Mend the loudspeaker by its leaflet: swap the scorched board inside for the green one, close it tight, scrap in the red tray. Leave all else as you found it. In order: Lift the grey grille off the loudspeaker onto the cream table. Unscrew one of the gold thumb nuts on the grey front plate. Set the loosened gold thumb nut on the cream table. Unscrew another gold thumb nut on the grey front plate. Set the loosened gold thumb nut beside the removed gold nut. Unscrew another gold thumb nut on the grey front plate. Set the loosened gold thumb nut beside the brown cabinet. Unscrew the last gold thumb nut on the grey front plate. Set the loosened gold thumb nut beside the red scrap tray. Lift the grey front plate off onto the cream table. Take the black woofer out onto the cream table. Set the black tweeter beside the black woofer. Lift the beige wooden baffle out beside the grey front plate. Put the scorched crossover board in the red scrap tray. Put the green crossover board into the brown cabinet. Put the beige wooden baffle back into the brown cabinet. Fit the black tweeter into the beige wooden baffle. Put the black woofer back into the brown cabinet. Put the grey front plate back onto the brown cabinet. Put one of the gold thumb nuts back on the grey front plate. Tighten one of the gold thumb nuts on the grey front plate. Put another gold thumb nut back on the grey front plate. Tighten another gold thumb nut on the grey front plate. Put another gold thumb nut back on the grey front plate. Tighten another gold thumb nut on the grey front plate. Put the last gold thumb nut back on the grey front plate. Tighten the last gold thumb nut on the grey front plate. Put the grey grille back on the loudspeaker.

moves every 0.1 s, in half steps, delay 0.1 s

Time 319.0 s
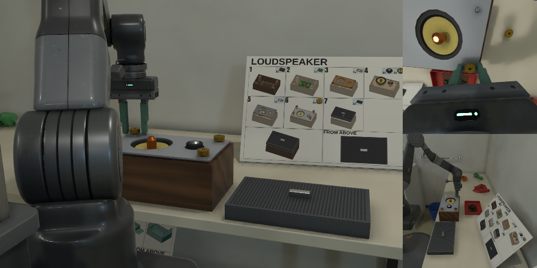C515 R460570507500600500401500514025e452450437

hold
hold
hold
R501498496500508500500
R501498496500546500500
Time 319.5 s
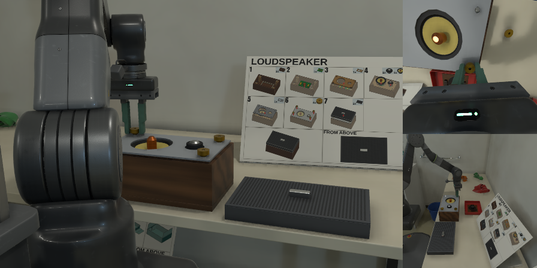C515 R460570507500600500402500520024e452450437

R501498498500588500500
R501498498500606500500
R501498498500610500500
R501498498500612500500
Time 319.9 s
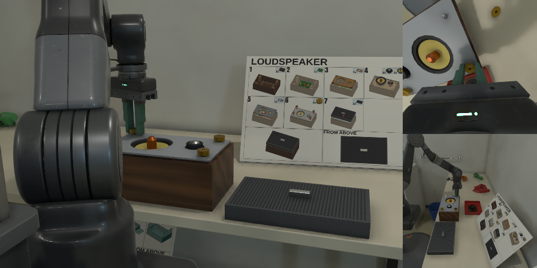C515 R460570507500600500436500577024e452450437

R501498498500612500500
R501498498500610500500
R501498498500610500500
R501498498500610500500
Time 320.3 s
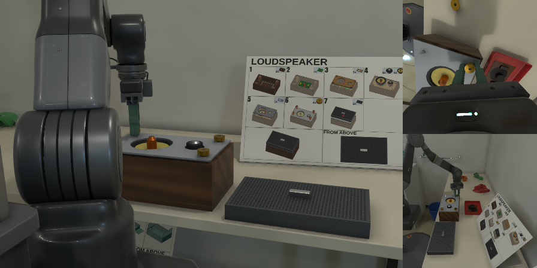C515 R460570507500600500513500599024e452450437

R501498498500612500500
R501498498500612500500
R501498498500610500500
R501498498500610500500
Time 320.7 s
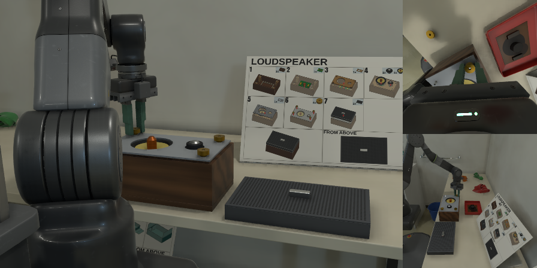C515 R460570507500600500587500549024e452450437

R501498498500612500500
R501498498500612500500
R501498498500610500500
R501496498500610500500
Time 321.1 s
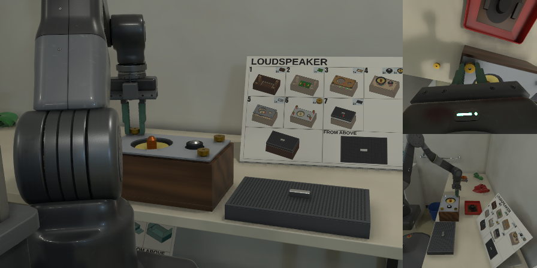C515 R460570507500600500598500480024e452450437

R501496498500612500500
R501496498500612500500
R501496498500610500500
R501496498500610500500
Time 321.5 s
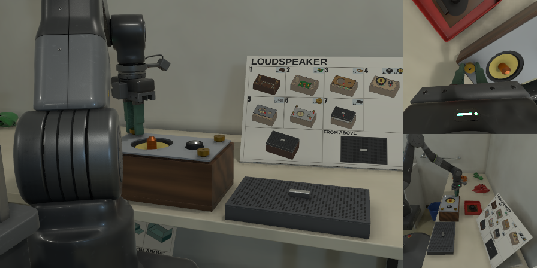C515 R460570507500600500543500410024e452450437

R501496498500610500500
R501496498500612500500
R501496498500612500500
R501496498500610500500
